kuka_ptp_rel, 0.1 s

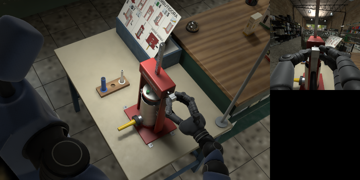R joints 72 84 -92 127 3 37 161, 595 -213 386, 18 98 -2, 98 -18 2, 19, tips 0 -20 176, 15 21 178, -15 21 178. Torso joints 694. Base. Camera 0 -582 1387, 41 41 -81, 76 -64 5

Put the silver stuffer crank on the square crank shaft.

PTP_REL {A1 -0.11, A2 -0.56, A3 0.12, A4 0.17, A5 -0.04, A6 -0.72, A7 -0.03}
GRIP(4.5)
